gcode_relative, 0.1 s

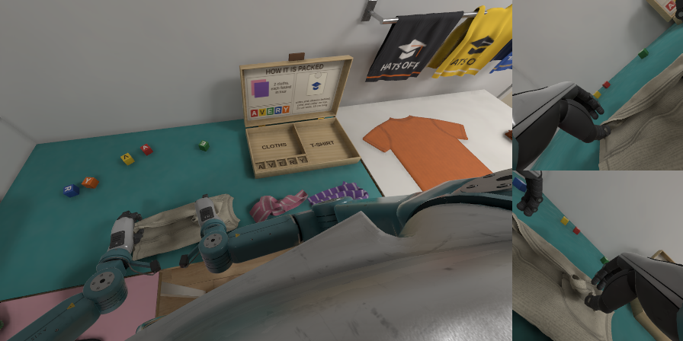R 401 4 821, 36 -3 -93, 93 -10 37, 24, tips 15 28 124, 21 66 125, 4 66 125. L 455 214 819, 50 -4 -87, -86 9 -50, 24, tips 15 -27 125, 21 -66 125, 4 -66 125. Base. Head -26 56. Camera 109 -32 1424, 50 -25 -83, -44 -90 0

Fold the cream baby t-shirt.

T1 G91 G1 X-1.9 Y0.7 Z2.7 A0.0 B0.0 C0.0 S24.8
T2 G91 G1 X-2.0 Y0.3 Z1.3 A0.0 B0.0 C0.0 S24.6
